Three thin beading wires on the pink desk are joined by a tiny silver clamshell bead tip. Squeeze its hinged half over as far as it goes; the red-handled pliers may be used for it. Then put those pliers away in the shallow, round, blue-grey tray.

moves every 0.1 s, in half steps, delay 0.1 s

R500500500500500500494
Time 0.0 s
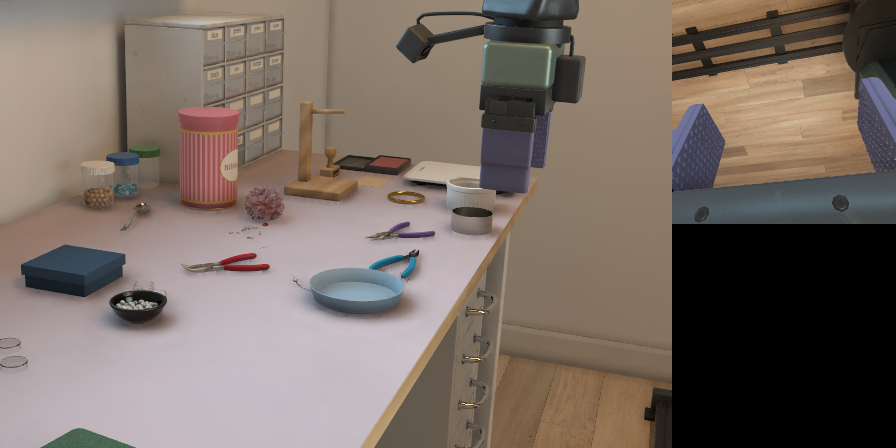C516 R539548447500600500533500594094e559499462

R492500518499504499500
R481500546499512496484
R467500573497520491500
R457500594496526490476
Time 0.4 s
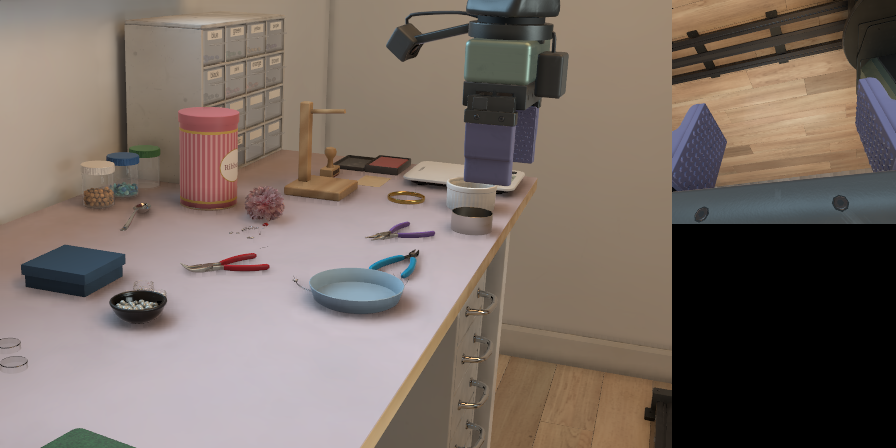C516 R535548456503600498541500591078e554499471

R452498606495528489500
R452498609493528490490
R452498609495528491500
R452498609495530491490
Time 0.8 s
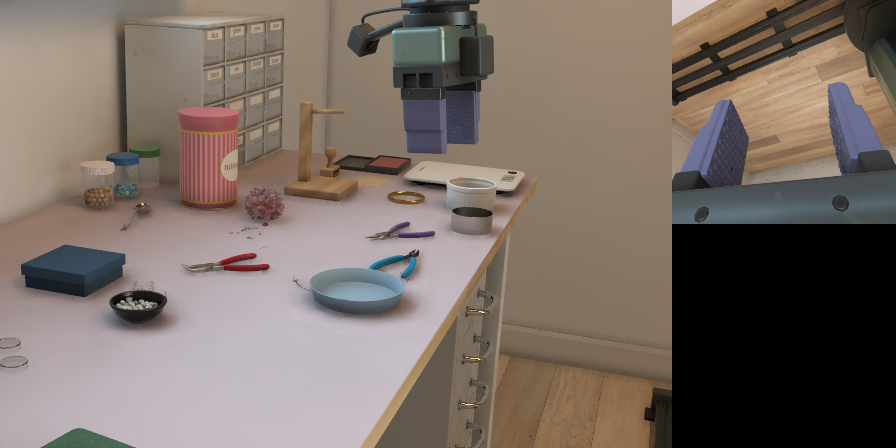C516 R523547483511599490562501578050e543499492

R451496608493530490500
R451496608493528490490
R451496608493528493500
R451496608493530493493
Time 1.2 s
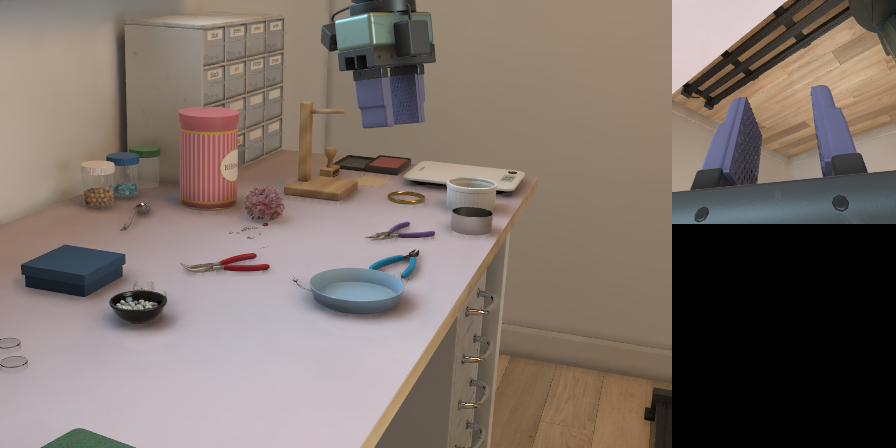C516 R513547504515597482576501564037e531499515

R448494608492530491500
R448494608490528493500
R449494609490528496500
R451494608490530496500
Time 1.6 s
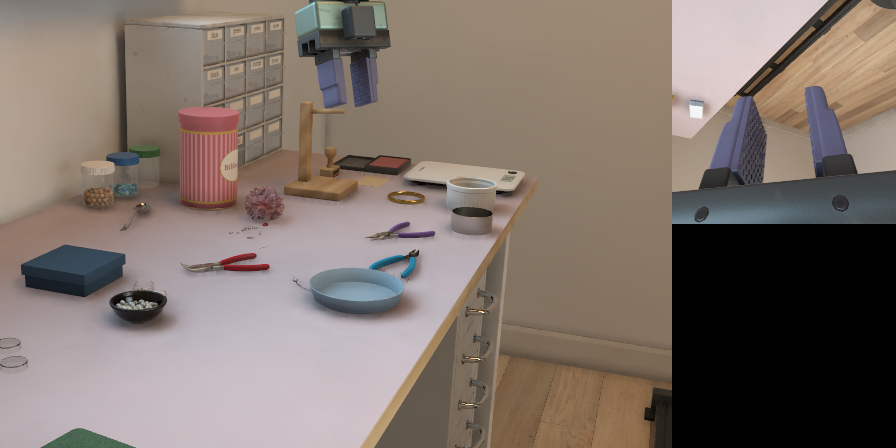C516 R502545528514595471589501546030e520499540

R448494608490530496500
R447494606490528496500
R455494589492524497500
R469496563494516497500
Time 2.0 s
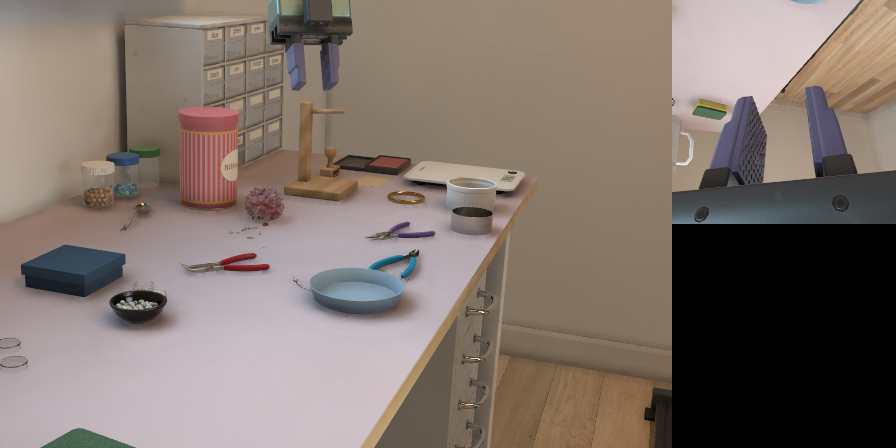C516 R491544553510591460597500524030e511499563

R484498535497510497500
hold
R499500501
hold
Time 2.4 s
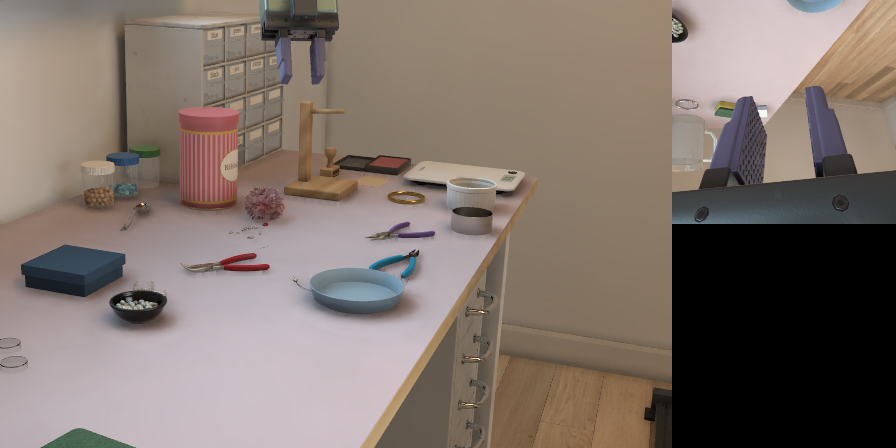C516 R489543556510591459598499522030e509499568

hold
R500502500
R500510500e501510499
R500520500e501520499
R500530500e501530499
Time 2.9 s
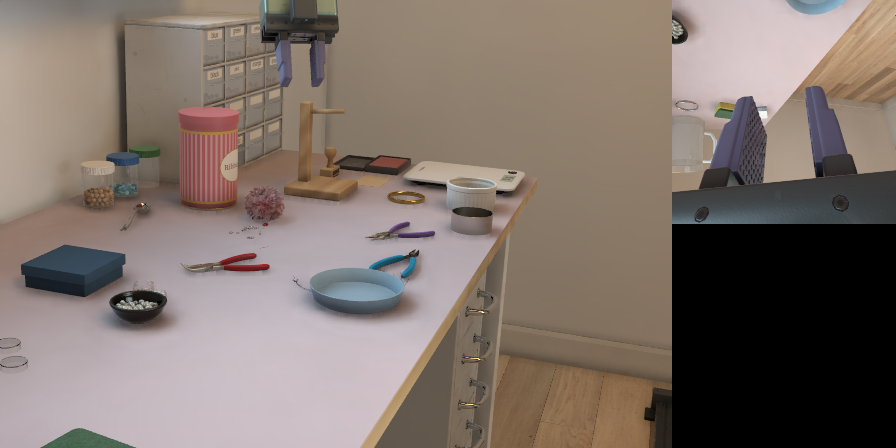C516 R490546556510591459598499522030e509501568

R500538500e501538499
R500546500e501542499
R500554500e503544494
R500556500499500501500e503542494
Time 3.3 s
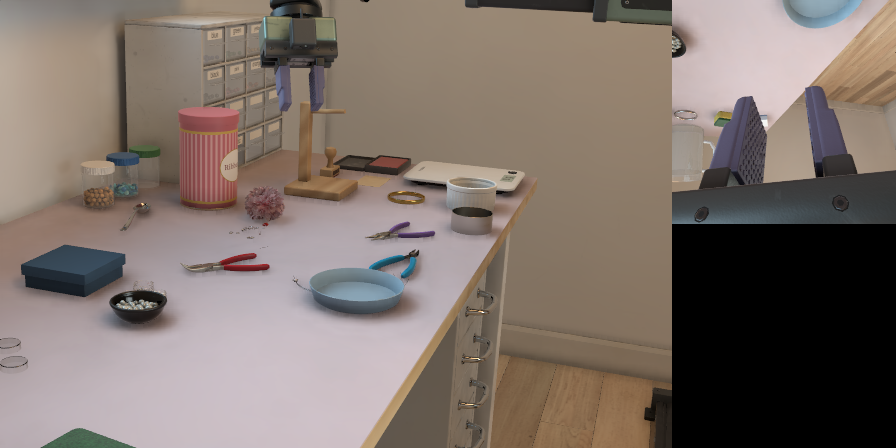C516 R490555556509591460598500522030e509511568

R500554500e503542497
R500556500e500542497
R500554500e500542497
R500554500e499542499
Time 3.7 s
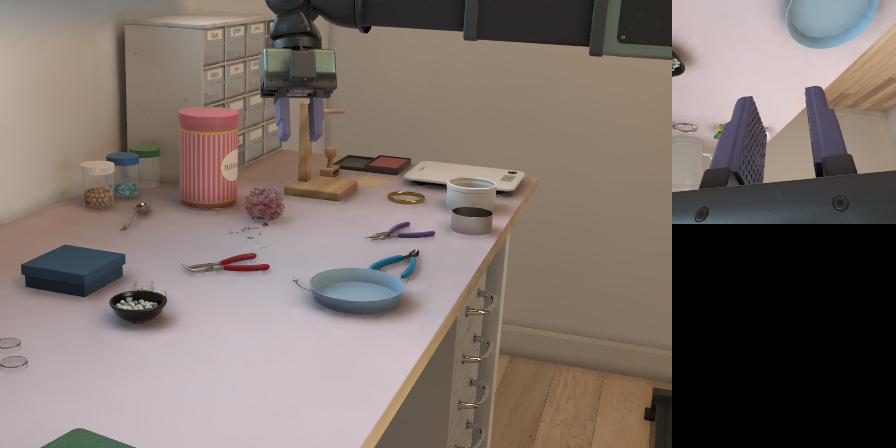C516 R490565556509591460598500522030e509521567

R500552500e500542500
R500552500e499542499
R500552500e499542499
R500556500e500542497
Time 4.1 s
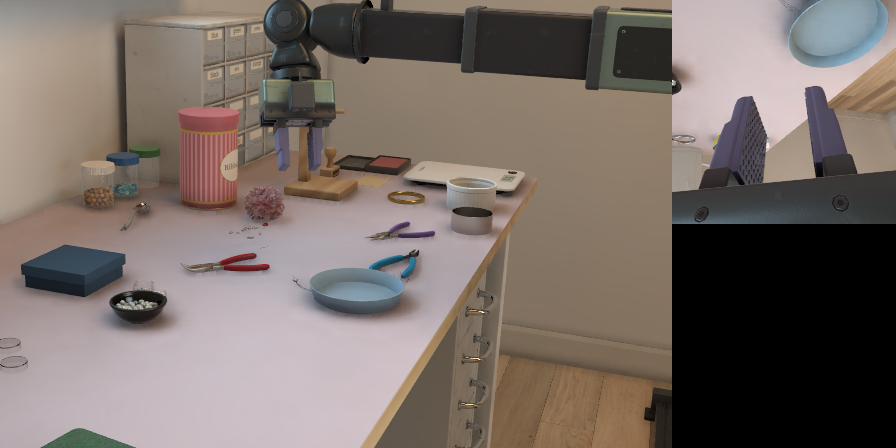C516 R489576556509591460598500522030e509531568

R500554500e500542497
R500552500e500542500
R500554500e500542500
R500554500e499542499
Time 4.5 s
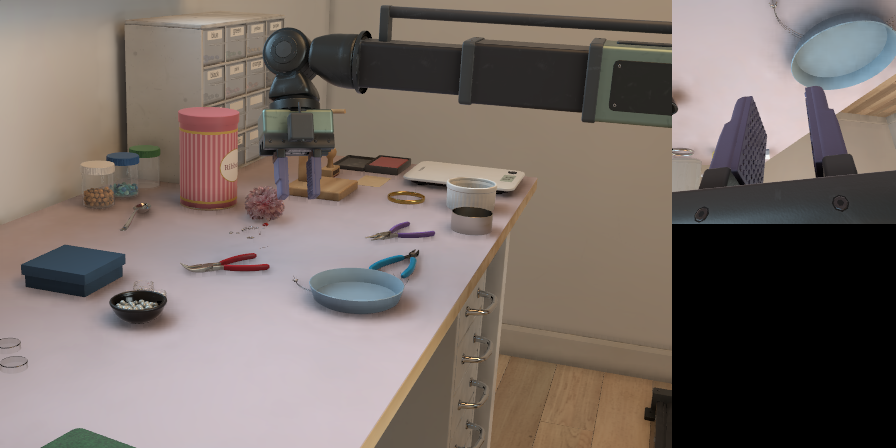C516 R489585556509591460598500522030e509541568

R500554500e500542497
R500554500e499542499
R500554500e499542499
R500552500e500542500
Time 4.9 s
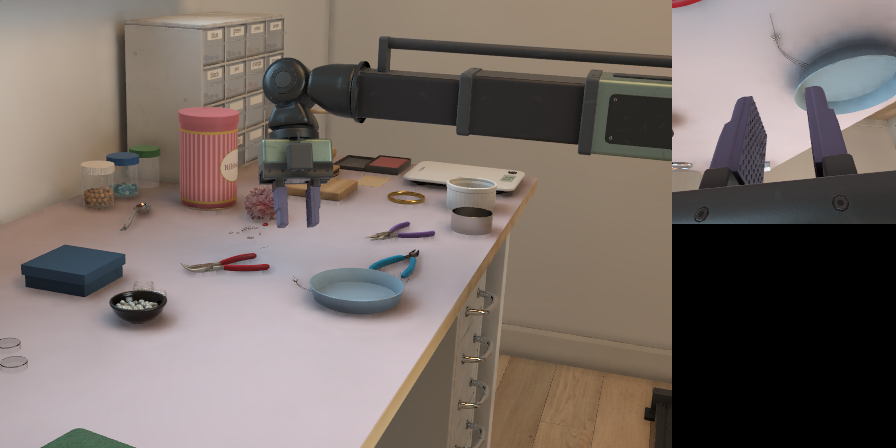C516 R489596556509591460598500522030e509551567

R500548500e499542501
R500538500e498540504
R500524500e499526501
R500510500e500510500
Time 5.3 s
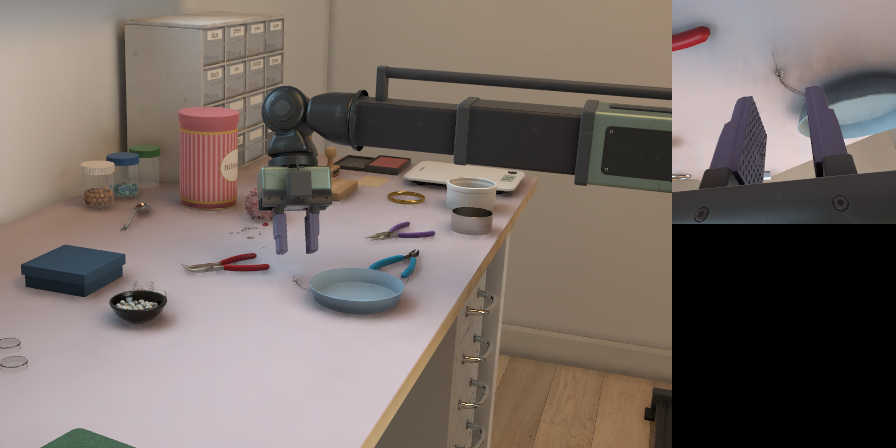C516 R489603556509591458598500522030e509559568

hold
hold
R500502500503500500500
R500510500514500503500
R499518499528502506500
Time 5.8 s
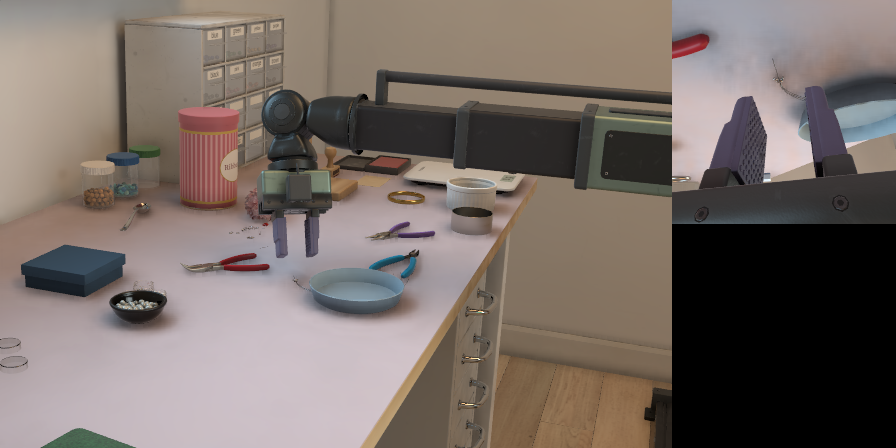C516 R489604556508592463598500522030e509559566

R497522500544502508500
R497518500551502510500
R499510499542502509500
R497504500528502506500
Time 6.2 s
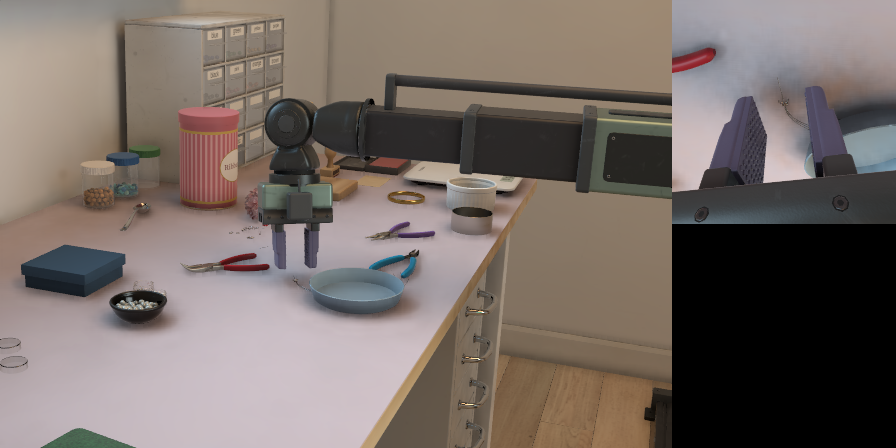C516 R489608555502600491598499520030e513559553

R497500500514502503500
R500500500504500502500
hold
hold
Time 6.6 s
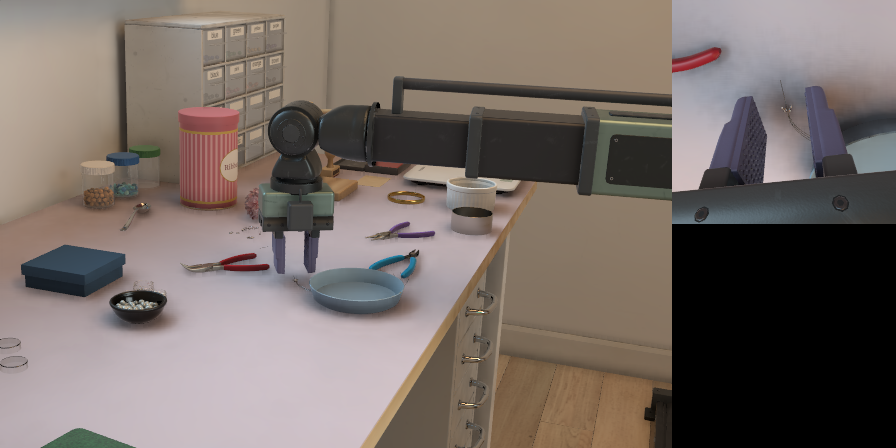C516 R489608555500600501598500519030e513559550

hold
R500508500e500508500
R500520500e500520500
R500524500e500524500
R500516500e500516500
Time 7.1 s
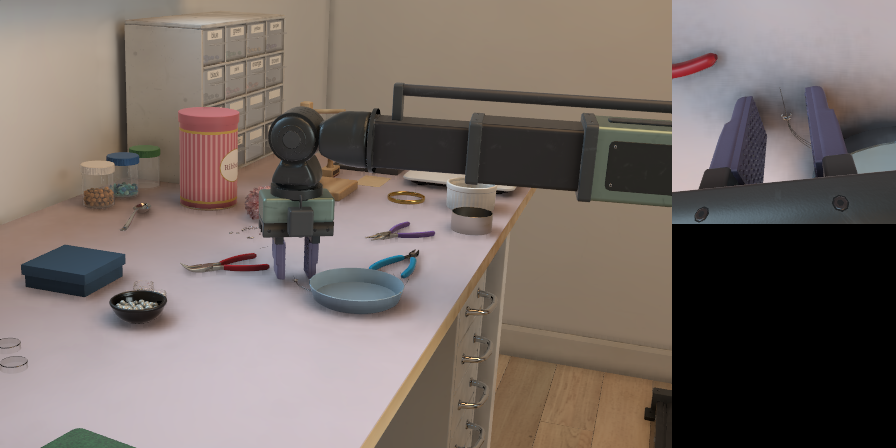C516 R489612555500600500598500519030e513562550

hold
hold
hold
hold
R500498500
